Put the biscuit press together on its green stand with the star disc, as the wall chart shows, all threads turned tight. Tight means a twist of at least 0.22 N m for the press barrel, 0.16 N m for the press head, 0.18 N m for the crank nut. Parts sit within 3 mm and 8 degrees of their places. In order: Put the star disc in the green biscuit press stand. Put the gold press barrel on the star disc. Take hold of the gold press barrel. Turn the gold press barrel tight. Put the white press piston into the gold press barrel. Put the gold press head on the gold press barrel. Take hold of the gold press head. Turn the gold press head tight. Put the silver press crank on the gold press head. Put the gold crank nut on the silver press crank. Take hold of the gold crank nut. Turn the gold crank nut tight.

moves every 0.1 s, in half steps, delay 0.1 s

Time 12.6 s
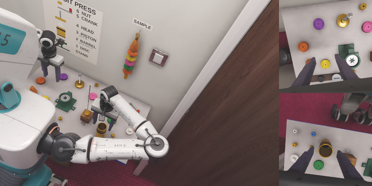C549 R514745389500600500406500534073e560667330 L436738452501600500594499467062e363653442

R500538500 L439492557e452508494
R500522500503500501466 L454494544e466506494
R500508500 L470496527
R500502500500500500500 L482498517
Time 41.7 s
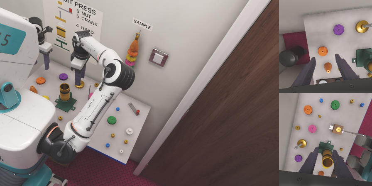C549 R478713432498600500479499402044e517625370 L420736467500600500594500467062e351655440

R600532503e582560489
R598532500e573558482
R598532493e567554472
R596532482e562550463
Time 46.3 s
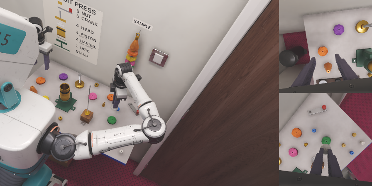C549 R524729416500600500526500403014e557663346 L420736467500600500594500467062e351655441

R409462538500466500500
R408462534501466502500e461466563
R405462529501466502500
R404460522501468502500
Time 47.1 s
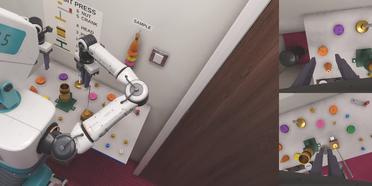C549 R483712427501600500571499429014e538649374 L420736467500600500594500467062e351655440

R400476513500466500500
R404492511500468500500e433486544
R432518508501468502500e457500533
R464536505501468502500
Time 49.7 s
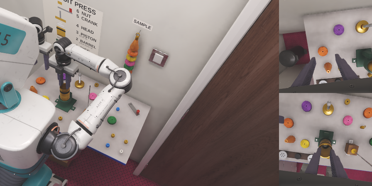C549 R459725430500600500593500464028e523653390 L420736467500600500594500467062e351655441

R539420495502490499500 L546496503500490500500
R570444493504484500500 L573494505500486500500
R595478492506478499500 L590492507500482500500
R606508490505476497500 L598490509500480500500e595496504
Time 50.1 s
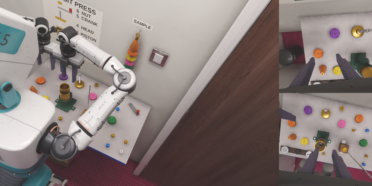C549 R465710430500600502595500469042e528648384 L427735468500600500596500472068e360655442

R606520490505476497500 L600492508500480500500e601500498
R603526490504476500500 L599492506502480499500e601508493
R603526490504476500500 L599492506502482499500e599514487
R603526490506476499500 L598496509502482499500e603520481
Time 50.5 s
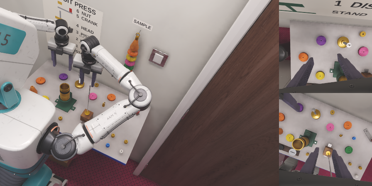C549 R488712428501600506599500487042e544655370 L448733469499600499599501486076e382656442

R603526490506478499500 L593500507502480499500e601528475
R603526490506478499500 L571512506502480499500e578528474
R603526492506476499500 L543520505502482499500
R600526492506476499500 L517520506502486499500
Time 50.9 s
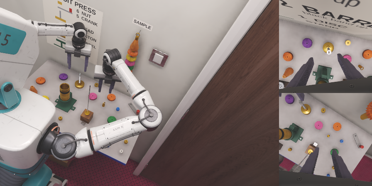C549 R514719425499599511600501507042e554663355 L470734471499600500600501503076e404661437

R602526491506476499500 L505518504501492497500
R603524492507476500500e514520445
R603524497505476501500 L498502501500498500500
R603524504505476501500
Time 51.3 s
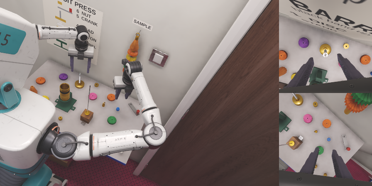C549 R536724424496599516597500525042e559670342 L473737471500600500600500510076e406664437

R599528513505476501500 L500500500
R590534530507476500500
R576544545507476500500
R548566546504476500500
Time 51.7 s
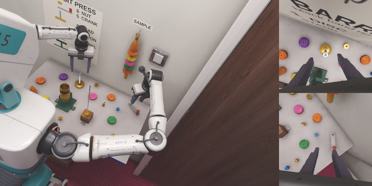C549 R558731427490598519591501542042e560674340 L473737471500600500599500510076e406664437

R520584542504478500500
R501582532505482501500
R492566521505486501500
R493542511
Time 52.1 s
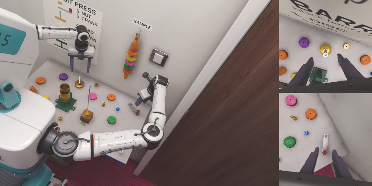C549 R564747435486597520583501556042e559679348 L473737471500600500599500510076e406664437

R494522506
R497508502
R498504501
hold
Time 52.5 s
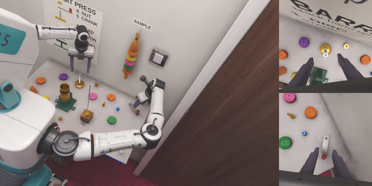C549 R563753437485597521581500558042e559682349 L473737471500600500599500510076e406664437

hold
L501524502
L502550503
L499570503
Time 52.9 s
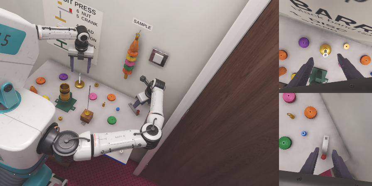C549 R563753437485597521581500558042e559682349 L473739471500600500599500510076e406665437

L501578502
L500582500e504536502
L500580500
L500570500
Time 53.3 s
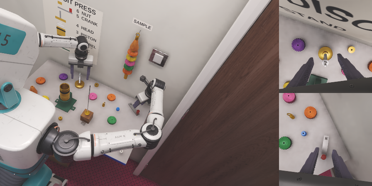C549 R563753437485597521581500558042e559682349 L473755472500600500599500510076e407674438

L500556500502500499500
L500536500
L500522500500500500472
hold
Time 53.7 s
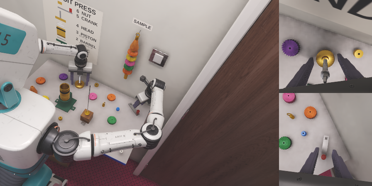C549 R563753437485597521581500558042e559681349 L473767472500600500599500510076e408681438

L500502500
hold
hold
hold
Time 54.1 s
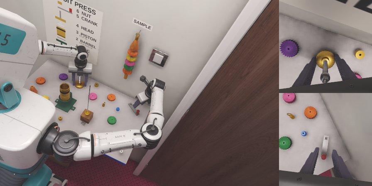C549 R563753437485597521581500558042e559681349 L473769472500600500599500510059e409682438

hold
hold
L500474500
L500446500
L501416502500498500500e490446499
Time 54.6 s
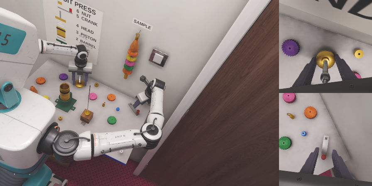C549 R563753437485597521581500558042e559681349 L473766472500600500599500510059e408681438

L499398498500496500500e490440499
L495390496500494500500e485438498
L491394489500494500500e482438497
L479400477500494500500e465432500
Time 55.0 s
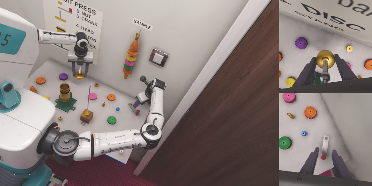C549 R563753437485597521581500558042e559682349 L472744471500600501599500514059e406668438

L465410460498494501500e444430501
L450432444498494501500e429434503
L445452428498492501500e423440499
L453462414498492501500e434448495
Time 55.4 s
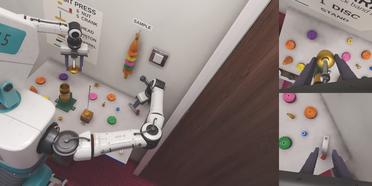C549 R563753437485597521581500558042e559681349 L464727461500600501598500518059e394653438

L469464405498494501500e455454487
L488468398498494501500e479458480
L503474400498492501500e498464478
L508492420498492501500e509476483
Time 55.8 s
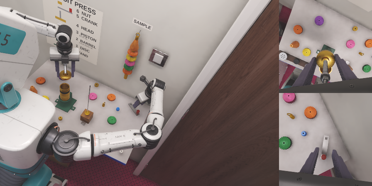C549 R563753437485597521581500558042e559682349 L458720443500600501597500523059e384642435

L507510445497494499500e511490491
L504518472497496499500
L502516492
L502510499
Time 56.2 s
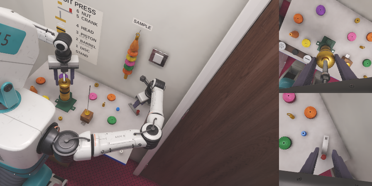C549 R563753437485597521581500558042e559681349 L459721431500600500596500528059e386639433

hold
hold
hold
L498514501500498500500
L498528501
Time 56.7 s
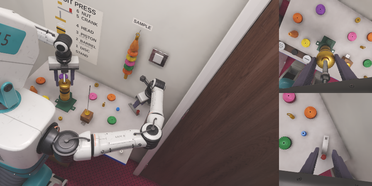C549 R563753437485597521581500558042e559681349 L460722430500600500596500528059e386640433

L498526501
L501514502500508500500
L500506500500546500500
L500502500500586500500e497522514
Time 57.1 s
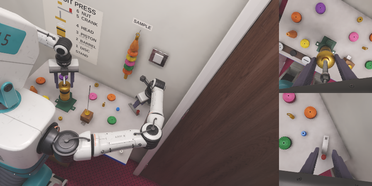C549 R563753437485597521581500558042e559681349 L459727431500600500597500526059e387642435

L500502500500604500500
L500502500500608500500e496528516
L500502500499610498500
L500502500499610498500e497526514
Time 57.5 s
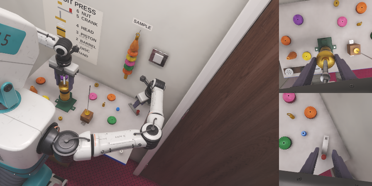C549 R563753437485597521581500558042e559681349 L459727431500600500590500456059e386647438

L500502500499608498500
L500502500499608498500e497524511
L500502500499608498500
L500502500499608498500e499524510
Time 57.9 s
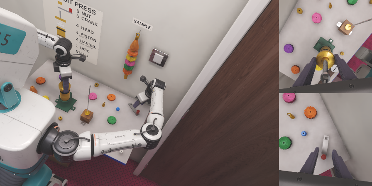C549 R563753437485597521581500558042e559681349 L459728431500600501529501404059e385653441

L500502500498608501500
L500502500498610501500e502522508
R500500500 L500502500498610501500
L500502500498608501500e501520506
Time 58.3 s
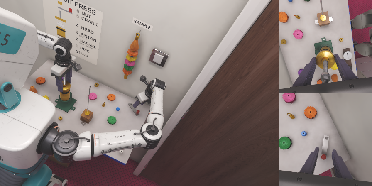C549 R563753437485597521581500558042e559681349 L459728431500600500450501414059e385658442

L500502500498608501500
L500502500498608501500e500518504
L500502500498608501500
L500502500498608501500e502516503
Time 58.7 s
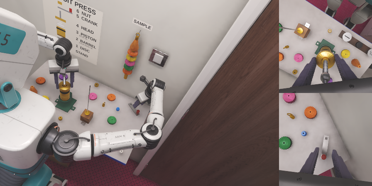C549 R563753437485597521581500558042e559681349 L459728431500600500402500478059e385662444

L500502500500610500500
L500502500500610500500
L500502500500608500500e504514502
L500502500500608500500
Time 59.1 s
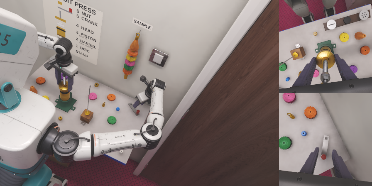C549 R563753437485597521581500558042e559682349 L459728431500600500418500557059e386666445

L500502500500608500500e499512503
L500504500500602500510
L500504500500564500509
L500504500500524500500
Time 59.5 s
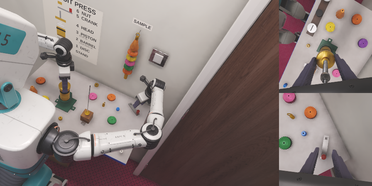C549 R563753437485597521581500558042e559681349 L459728431500600500474500597059e386668445

hold
hold
L500500500
hold
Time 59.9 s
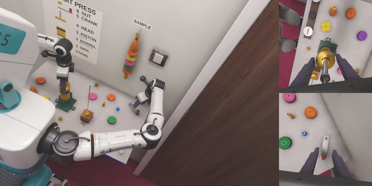C549 R563753437485597521581500558042e559681349 L459728431500600500494500600068e386669445

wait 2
L500500500500454500500e499490498
L500500500500410500500
L500498500500394500500
L500500500500392500500e496484498
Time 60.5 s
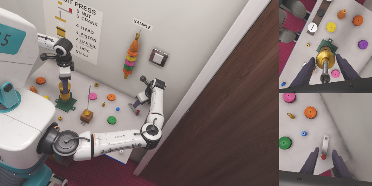C549 R563753437485597521581500558042e559682349 L459728431500600500461500592068e386668445

L500500500500392500500
L500500500500392500500
L500500500500392500500e498484497
L500500500500392500500
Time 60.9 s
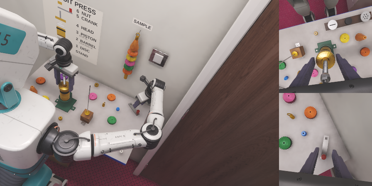C549 R563753437485597521581500558042e559681349 L459728431500600500406500535068e385665444

L500500500500392500500e501480495
L499500498498392501500
L500500500500394500500
L500500500500394500500e499480494
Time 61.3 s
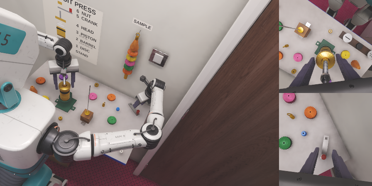C549 R563753437485597521581500558042e559681349 L459728431500600500410500456068e385661444

L500500500500392500500
L500500500501392502500
L500500500498392501500e502478492
L500500500500392500500
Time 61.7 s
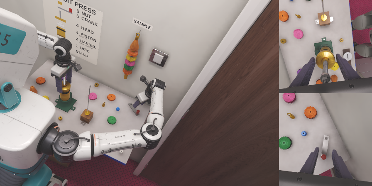C549 R563753437485597521581500558042e559681349 L459728431500600500471500404068e385657442

L500500500500392500500
L500500500500394500500e501476490
L500500500500394500500
L500498500500392500500
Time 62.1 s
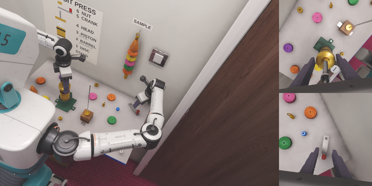C549 R563753437485597521581500558042e559681349 L459728431500600500549500413068e385652440

L500500500500392500500e502474487
L500500500500392500500
L500500500500392500500e504472484
L500500500500400500500
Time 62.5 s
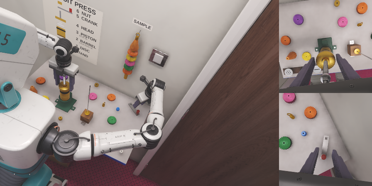C549 R563753437485597521581500558042e559681349 L459728431500600501597500476068e386646438

L500500500500438500500
hold
hold
L500500500500500500481
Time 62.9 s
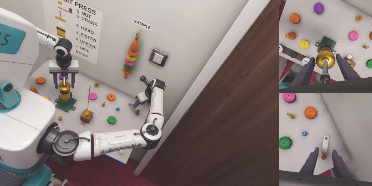C549 R563753437485597521581500558042e559681349 L459728431500600501597500524068e387643435

hold
hold
hold
L500500500500508500500
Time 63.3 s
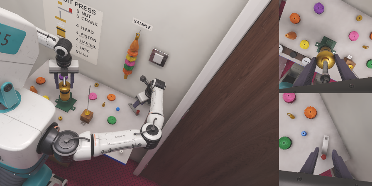C549 R563753437485597521581500558042e559681349 L459728431500600501597500524058e387643435

L500500500499546498500e496508505
L500500500499586498500
L500500500499602498500
L500500500500606500500e496526516
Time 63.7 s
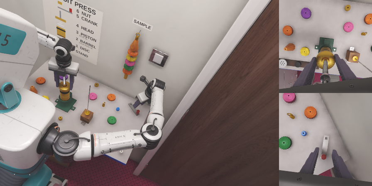C549 R563753437485597521581500558042e559682349 L459728431500600501598500481058e386645437

L500500500500608500500
L500500500500608500500e496524512
L500500500498606501500
L500500500498606501500e499524510
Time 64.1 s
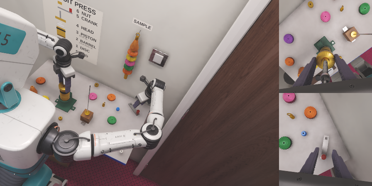C549 R563753437485597521581500558042e559681349 L459728431500600501554500416058e385651440

L500500500500608500500
L500500500499608498500e498520508
L500500500498606501500
L500500500498606501500
